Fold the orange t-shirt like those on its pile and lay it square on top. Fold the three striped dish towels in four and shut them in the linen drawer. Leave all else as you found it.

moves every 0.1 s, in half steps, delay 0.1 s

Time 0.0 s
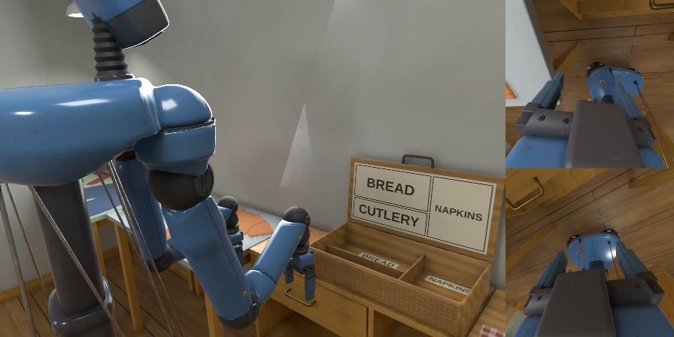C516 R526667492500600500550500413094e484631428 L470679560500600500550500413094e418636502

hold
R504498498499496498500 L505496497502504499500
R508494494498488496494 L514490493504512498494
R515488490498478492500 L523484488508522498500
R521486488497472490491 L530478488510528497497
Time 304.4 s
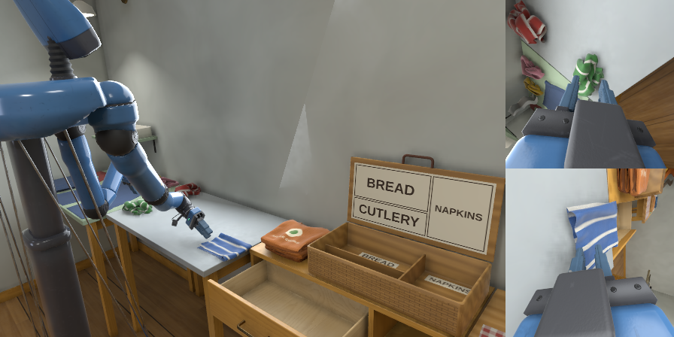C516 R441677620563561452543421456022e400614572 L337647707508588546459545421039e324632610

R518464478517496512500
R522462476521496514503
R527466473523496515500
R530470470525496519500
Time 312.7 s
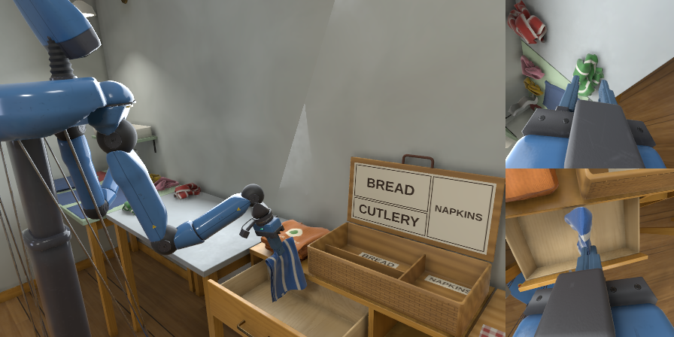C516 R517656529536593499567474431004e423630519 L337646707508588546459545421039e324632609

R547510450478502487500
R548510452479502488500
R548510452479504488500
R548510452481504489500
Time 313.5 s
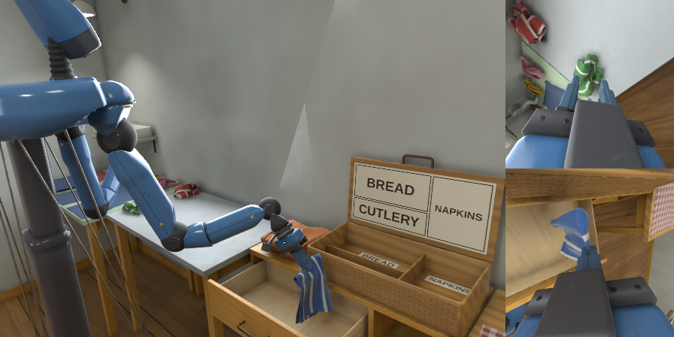C516 R537661508549583472558445440004e430627518 L338646707508588546459545421039e324632610

R542516454487504493500
R534512465490502494500
R522508478493502495500
R510504488
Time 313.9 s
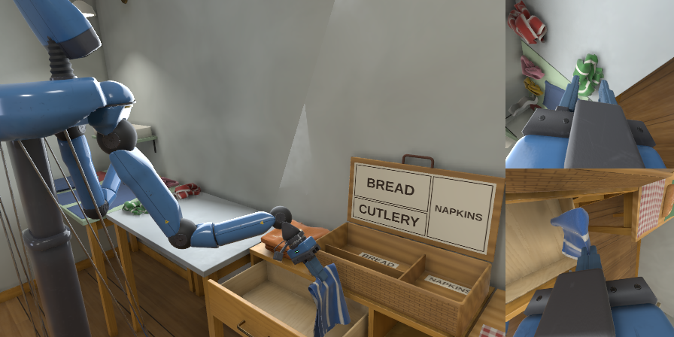C516 R547664498552577463554437444004e437624517 L338646707508588546459545421039e324632609

hold
R500498500
hold
hold
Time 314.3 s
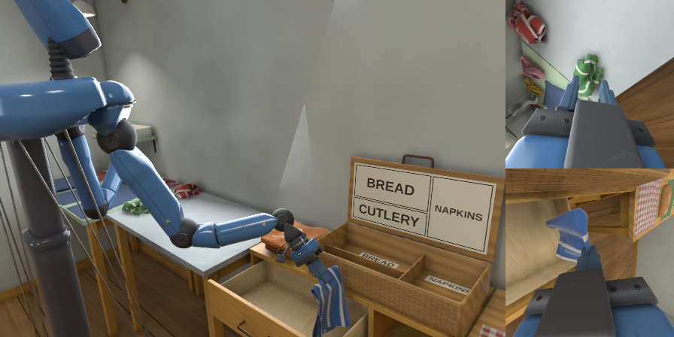C516 R548664497552576462553436445004e437624517 L337646707508588546459545421039e324632609

hold
R500502500 L500502500
R500514500e500514500 L500514500e500514500
R500530500497500499500e498532501 L500530500e500532500
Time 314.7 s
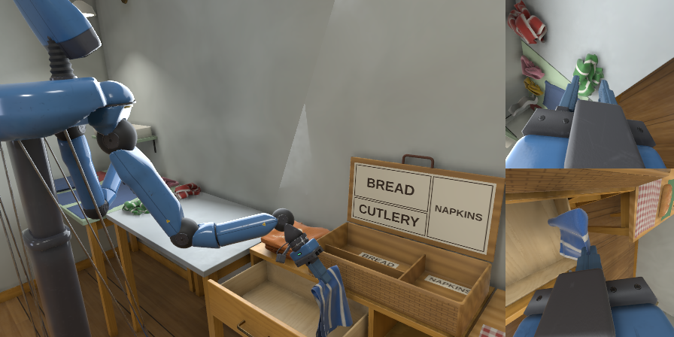C516 R548665497552576462553436445004e437625517 L338647707508588546459545421039e324633609

R500542500e498542501 L500542500e499542498
R500544500e500542500 L500544500e499542498
R500538500e500540500 L500540500e500540500
R500526500e500536500 L500528500e500534504
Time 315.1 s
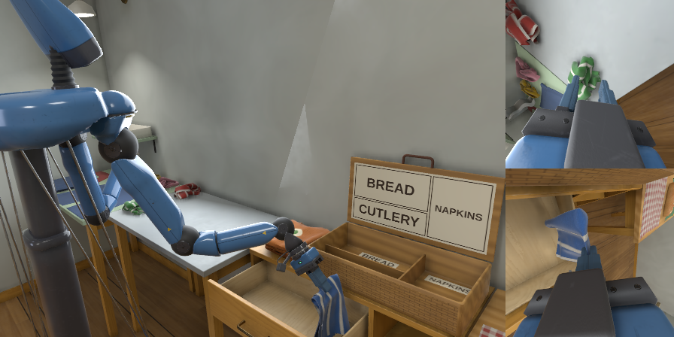C516 R548673497552576461553435445004e437632517 L338655707508588546459545421039e324640609

hold
hold
hold
R497502499
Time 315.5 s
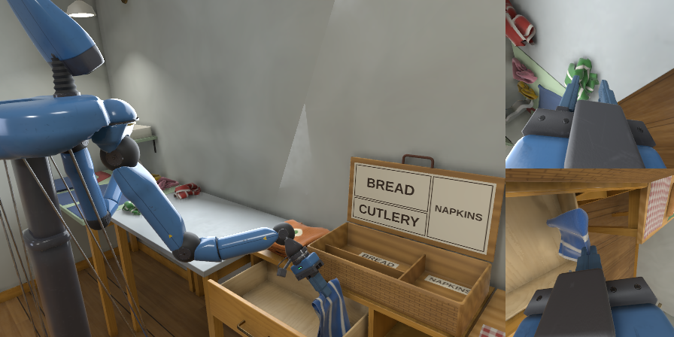C516 R548676497552576461553435445004e437637517 L338659707508588546459545421039e324644610

hold
R500500500
hold
hold
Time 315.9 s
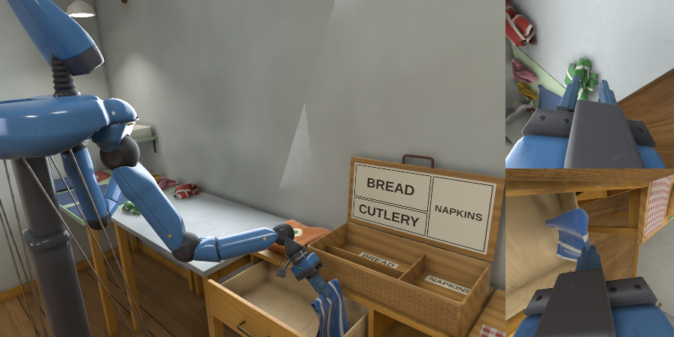C516 R548677497552576461553435445004e437637517 L338659707508588546459545421039e324644610

hold
hold
hold
hold
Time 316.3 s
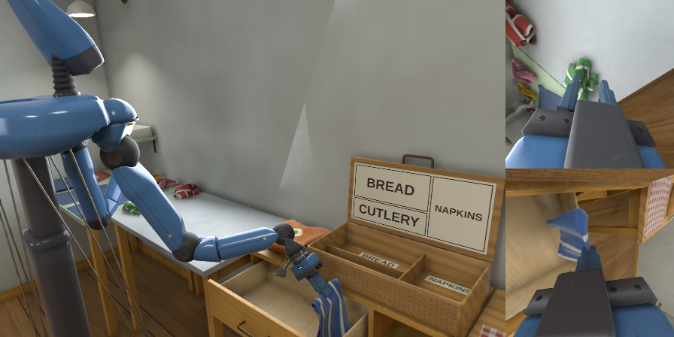C516 R548677497552576461553435445004e437637517 L338659707508588546459545421039e324644609

hold
hold
hold
hold
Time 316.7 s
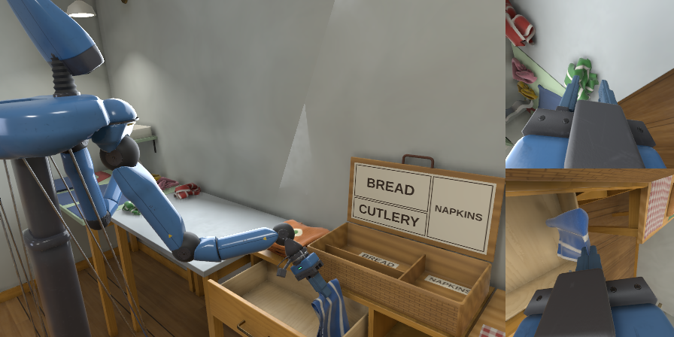C516 R548677497552576461553435445004e437637517 L338659707508588546459545421039e324644609

hold
R502510504
R504522507
R503530514499500503500
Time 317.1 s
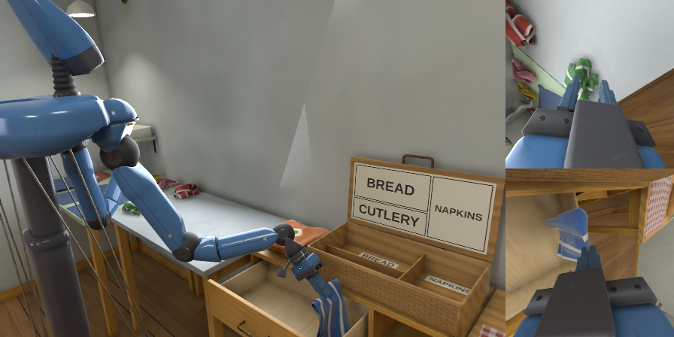C516 R548678497552576461553435445004e438636517 L338659707508588546459545421039e324645610

R500534522
R489530532498502501500
R479520535498502501500
R473512536
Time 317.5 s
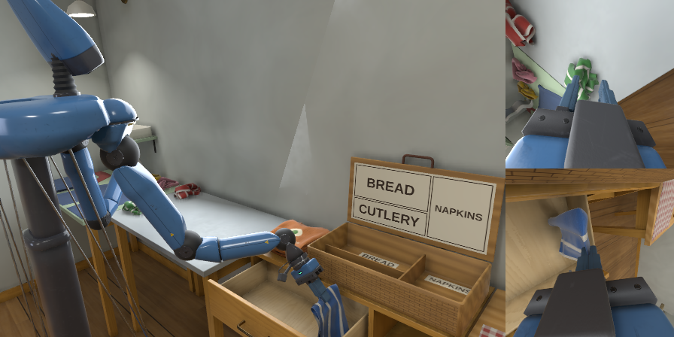C516 R547685503551576460554436445004e437637520 L338659707508588546459545421039e324645609

R470510535498502501500
R470514535
R472518534497502499500
R470522530495502498500
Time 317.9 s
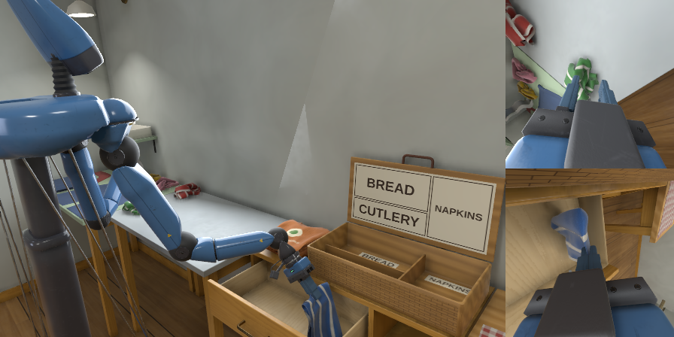C516 R541688510550576459553436445004e433638522 L338659707508588546459545421039e324644610

R472522529494502496500
R472524529
R473526527496500497500
R475528526495500498500
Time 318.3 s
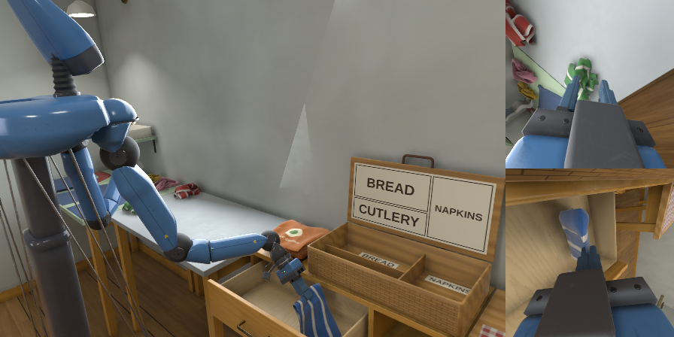C516 R534694518551574455551433447004e427641524 L338659707508588546459545421039e324644609

R475530526495502498500
R477530525496502497500
R478532522496500497500
R478534522496500496500
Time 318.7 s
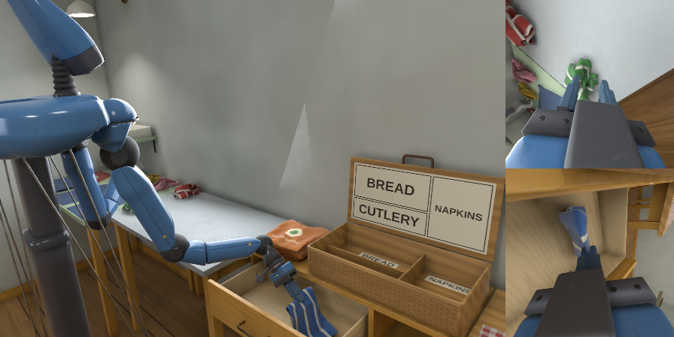C516 R529700523552571452550430449004e424641526 L338659707508588546459545421039e324645609

R478536522496502496500
R479536521495502498500
R480536519495500498500
R482538518496500497500
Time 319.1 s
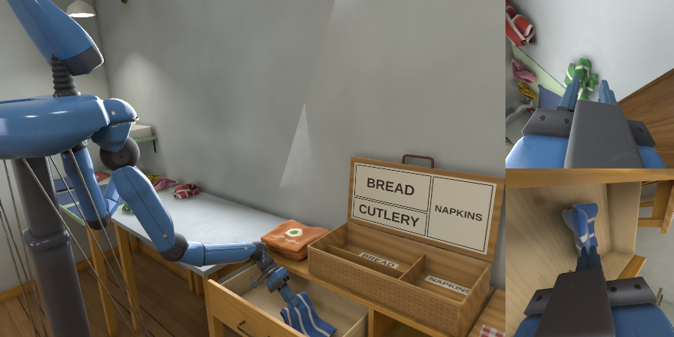C516 R524708527553568449548427451004e424641527 L338659707508588546459545421039e324644609

R483538520496500496500
R483536520495500494500
R482536518495500494500
R486528512496500496500
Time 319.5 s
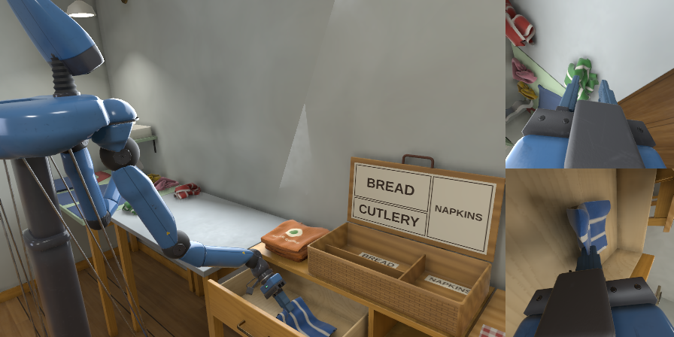C516 R520716532555565447545424454004e426640531 L338659707508588546459545421039e324644609

R491518509496500497500
R496510504
hold
hold
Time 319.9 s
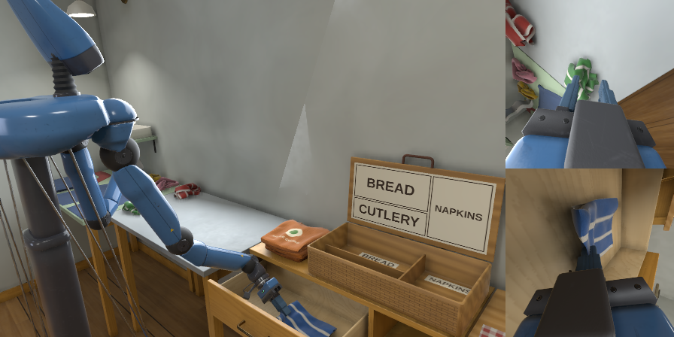C516 R518721534556562445543421456004e428639533 L338659707508588546459545421039e324645609

hold
R499502498500500500523
R500504500
hold
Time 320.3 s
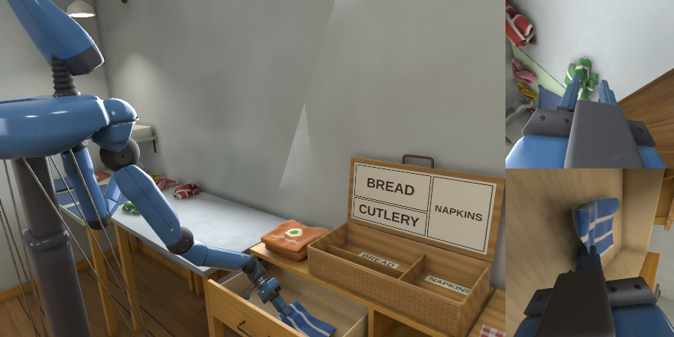C516 R518721534556562445543422456004e428639533 L338659707508588546459545421039e324644609

hold
hold
hold
R494500505
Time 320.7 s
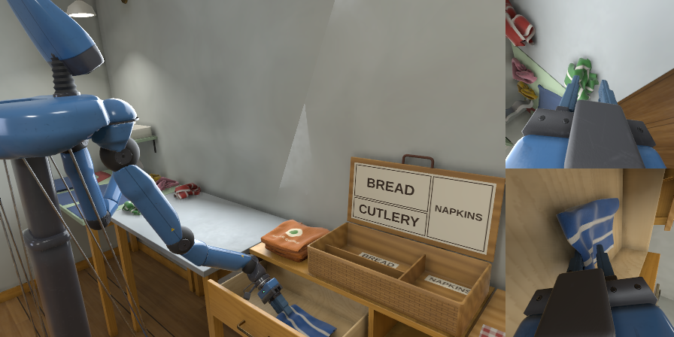C516 R518721534556562445543421456027e429638534 L338659707508588546459545421039e324645609

R487498511501500502500
R484496517
R481494521504500503500
R479488521506500504500
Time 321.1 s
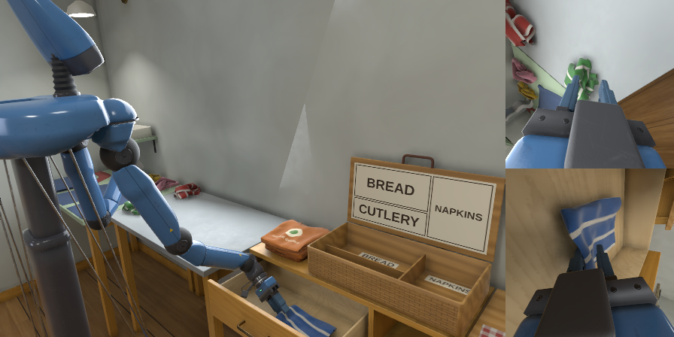C516 R515721537555563446544423455027e426640533 L338659707508588546459545421039e324644609

R478486520507498505500
R483480515510498506500
R486476512513498507503
R488472508513496507500
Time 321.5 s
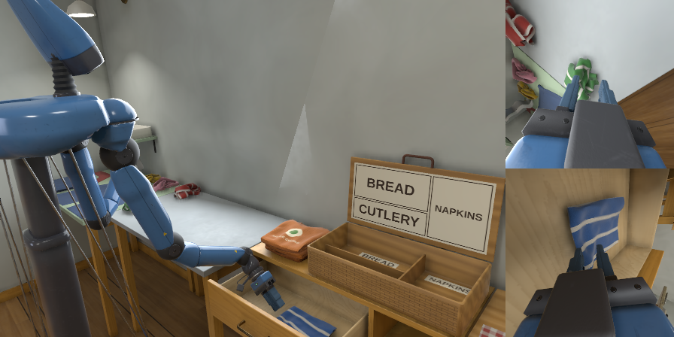C516 R511717541553569451548428450027e420642531 L338659707508588546459545421039e324645609

R492472506510496506500
R493472504507498505500
R495470503507498505500
R496470502509498504500
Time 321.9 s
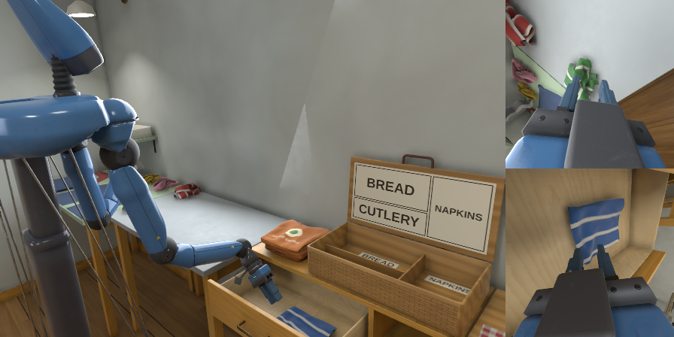C516 R509710542551576458553435446030e414644526 L338659707508588546459545421039e324644609

R496470500508498503500
R497476499505500502500
R499484498504500503500
hold
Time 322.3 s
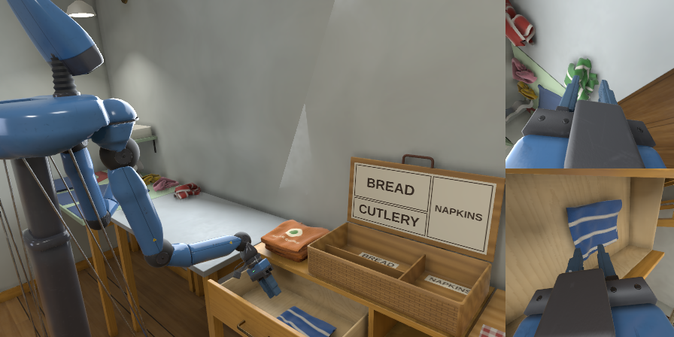C516 R508705542549578462555438443030e412644524 L338659707508588546459545421039e324644609

R500498500
hold
hold
L497500513496504502504
L495500530491508504509
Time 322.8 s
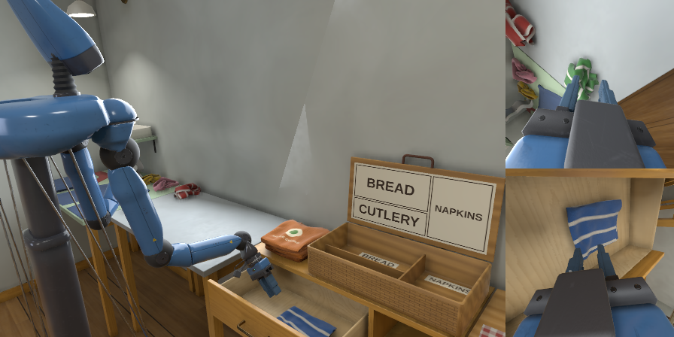C516 R508704542549579463555439443030e412644524 L338659707508588546459545421039e324645609

L493502544485512505500
L492504551481516507515
L491506554481518507500
L491508549480518510506
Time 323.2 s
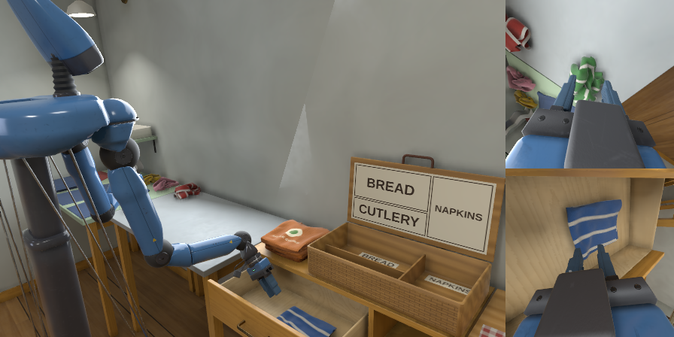C516 R508704542549579463555439443030e412644524 L336660716508593536450535421054e325641623

L493508544480518510500
L495510538479518508506
L494514532479518508500
L495518527480516510500
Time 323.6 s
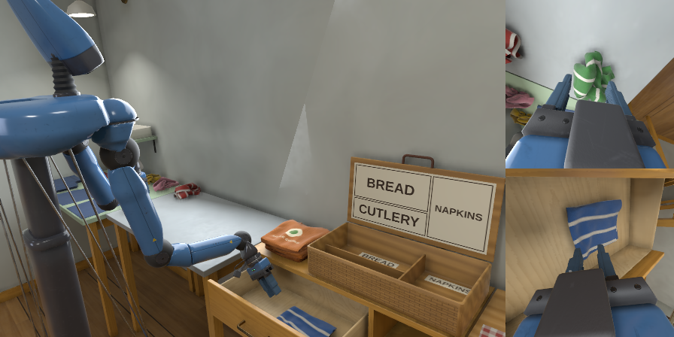C516 R508704542549579463555439443030e412644524 L334662726506598520437519425066e325633640

L496528520486512507500
L496538515491508504500
L496548511496504502500
L499552507500502500503
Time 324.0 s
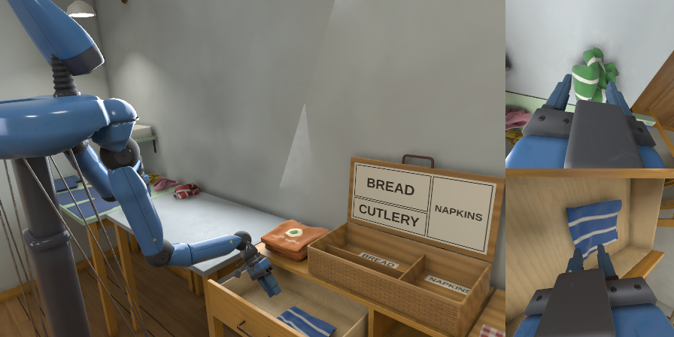C516 R508704542549579463555439443030e412644524 L333670731502600507429506430066e326627649

L499546503
L500530500
L500516500
L500504500
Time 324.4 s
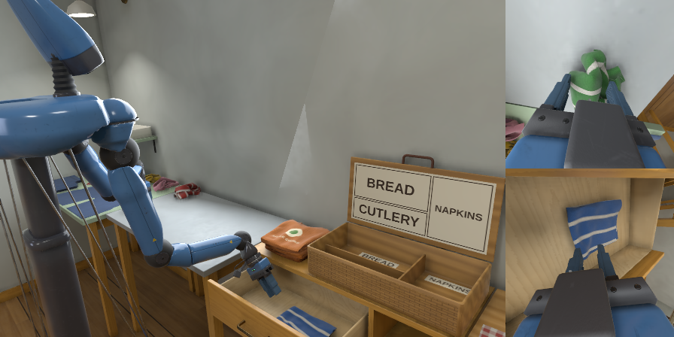C516 R508704542549579463555439443030e412644524 L333678732502600507428506431069e326627649

L500498500500500500497
L500498500500500500490
hold
hold
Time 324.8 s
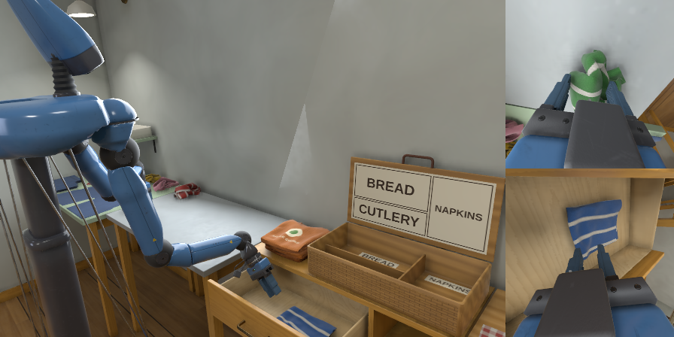C516 R508704542549579463555439443030e412644524 L333679732502600507428506431069e326627649

L500500500500500500490
hold
hold
L500498500500500500490
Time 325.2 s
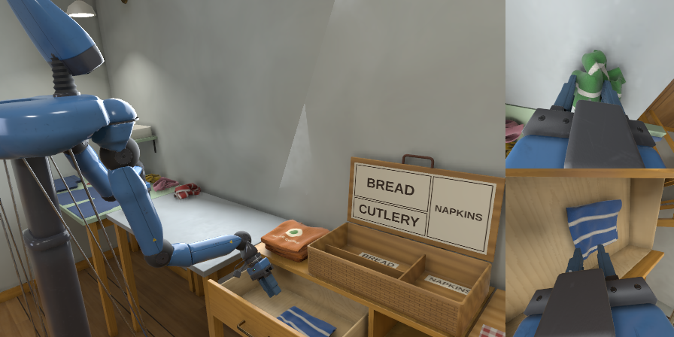C516 R508704542549579463555439443030e412644524 L333679732502600507428506431049e326627649

L500498500500500500490
L499498498500500500494
L499500498
hold
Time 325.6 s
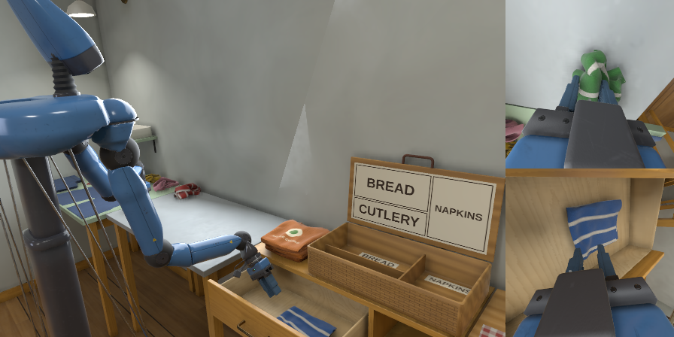C516 R508704542549579463555439443030e412644524 L333679732502600507428506431039e326627649

hold
hold
hold
L500498500500500500490
L500498500500500500490
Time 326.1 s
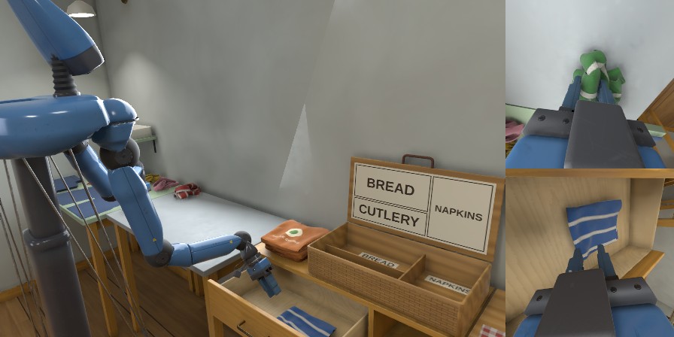C516 R508704542549579463555439443030e412644524 L333679732502600506428506431023e326627648

L500500500500500500493
L500500500
hold
hold
L500500500500500500492
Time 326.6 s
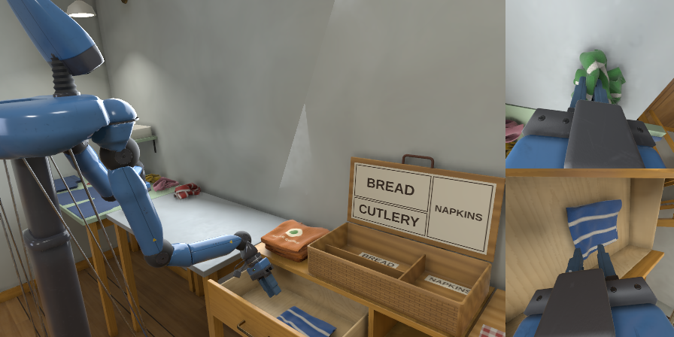C516 R508704542549579463555439443030e412644524 L333679732502600506428506431016e326627649

L500500500500500500492
L500498500500500500495
hold
hold
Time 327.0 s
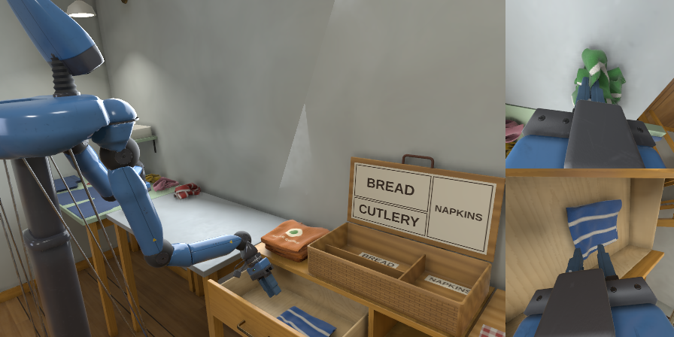C516 R508704542549579463555439443030e412644524 L333679732502600506428506431006e326627649

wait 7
R500496500 L499498498
R500488500e500490500 L499490498e499490498
R500476500e500474500 L500476500e500476500
R500464500e500464500 L500462500e500464500
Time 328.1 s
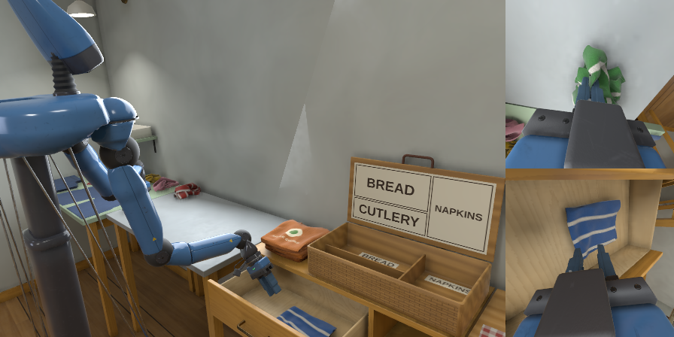C516 R508701542549579463555439443030e412642524 L333676732502600506428506431006e326624649

R499454498e500460500 L500454500e500460500
R499450498e499460498 L500448500e500460500
R500454500e500460500 L500454500e500460500
R500460500e500460500 L500460500e500460500
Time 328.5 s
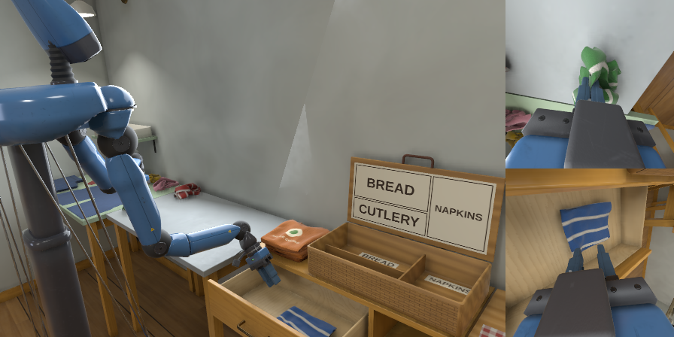C516 R508691542549579463555439443030e411633524 L333666732502600506428506431006e326615649

R500462500e500460500 L500460500e499460498
R500460500e500460500 L500460500e499462498
R500460500e500460500 L500460500e499462498
R500460500e500460500 L500460500e500462500
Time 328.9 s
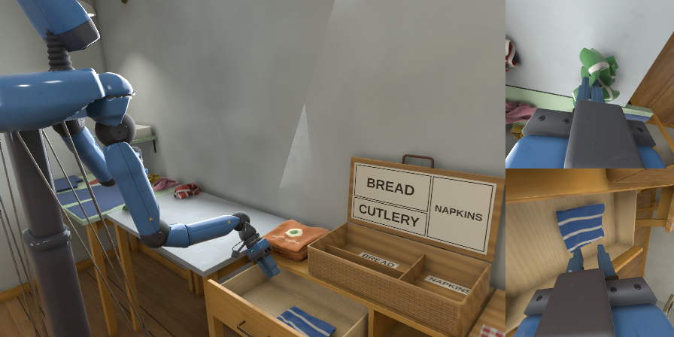C516 R508683542549579463555439443030e411626524 L333658732502600506428506431006e326609649

R500462500e500460500 L500460500e499462498
R500460500e500460500 L499460498e499462498
R500460500e500460500 L499462498e499462498
R499462498e500460500 L500464500e500462500
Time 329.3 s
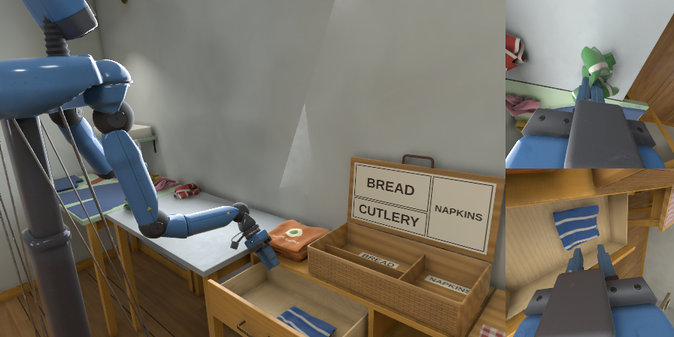C516 R508674542549579463555439443030e411618524 L333649732502600506428506431006e326600649

R499464498e500460500 L500464500e500462500
R500470500e503460501 L500468500e499462498
R500482500e503468501 L500480500e499470498
hold
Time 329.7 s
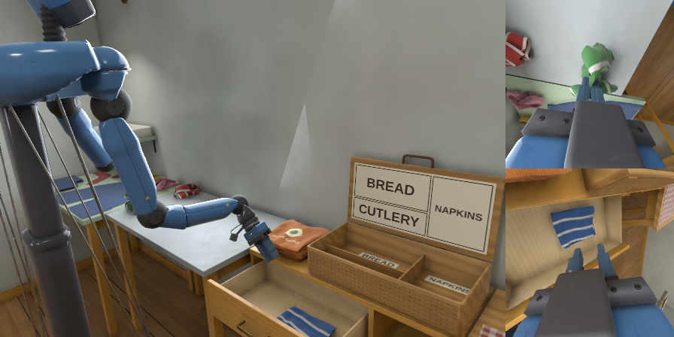C516 R508667542549579463555439443030e412609524 L333642732502600507428506431006e326591649

hold
hold
hold
hold
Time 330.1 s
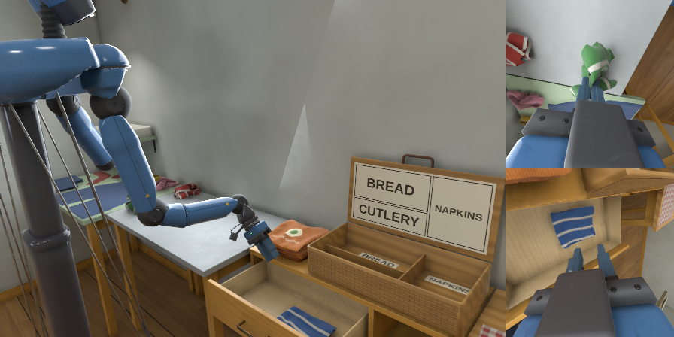C516 R508667542549579463555439443030e412607524 L333642732502600506428506431006e326590649

hold
hold
hold
R500498500
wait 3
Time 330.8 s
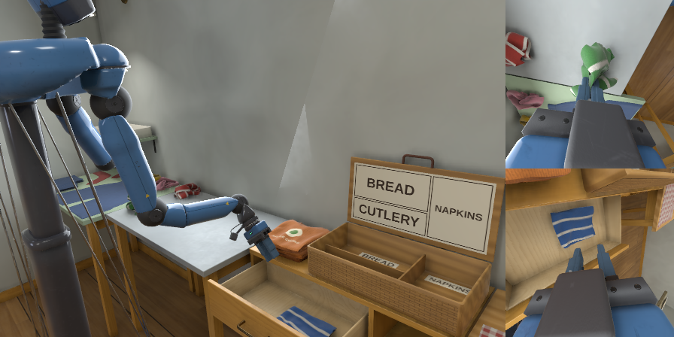C516 R508667542549579463555439443030e412607524 L333642732502600506428506431006e326589649

hold
hold
hold
hold
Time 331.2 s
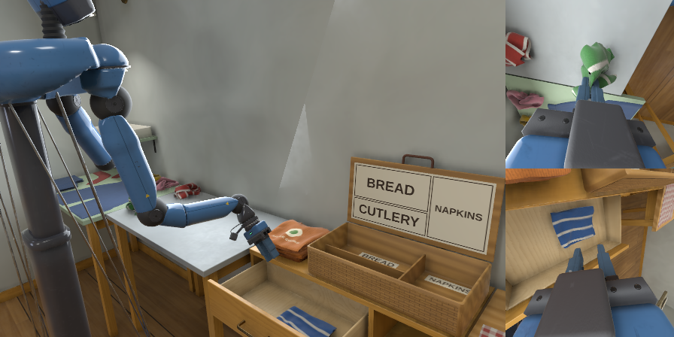C516 R508667542549579463555439443030e412607524 L333642732502600506428506431006e326589649

hold
hold
hold
hold
